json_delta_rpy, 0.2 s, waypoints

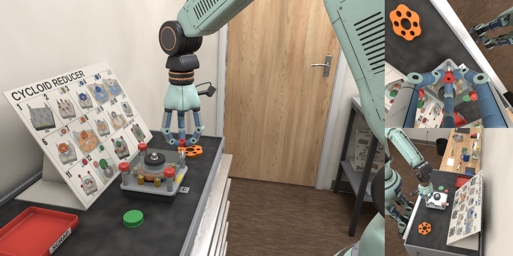R 411 -226 1072, 0 0 -100, -33 94 0, 18, tips 0 -16 145, 14 9 145, -15 9 145. Base. Camera 222 431 1380, 22 -90 -37, -97 -24 0

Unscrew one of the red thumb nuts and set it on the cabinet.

{"arm": {"position": {"x": -2.0, "y": -8.7, "z": 10.0}, "rotation": {"roll": 0.0, "pitch": 0.0, "yaw": -24.0}, "grip": 0.02, "thumb": {"thumb_x": 0.0, "thumb_y": 21.5, "thumb_z": -12.0}, "index": {"index_x": -29.3, "index_y": -14.5, "index_z": -20.9}, "middle": {"middle_x": 29.2, "middle_y": -16.1, "middle_z": -21.0}}}
